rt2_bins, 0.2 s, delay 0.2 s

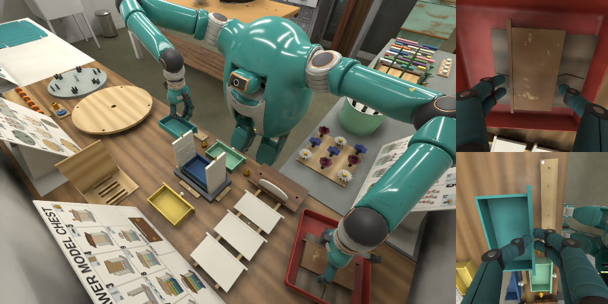R 346 -142 113, 0 0 -100, -100 0 0, 1, tips 0 -9 145, 12 9 147, -12 9 146. L 429 523 36, -2 2 -100, 96 28 -1, 86, tips 0 53 145, 12 -51 147, -12 -51 147. Base. Camera 728 418 668, -50 -42 -76, -66 75 1

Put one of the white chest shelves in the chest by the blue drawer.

0 128 128 128 128 128 128 255 128 128 128 128 128 128 128 128 128 128 106 145 127 127 121 86 128 127 128 128 129 128 128 129 128 128 128 128
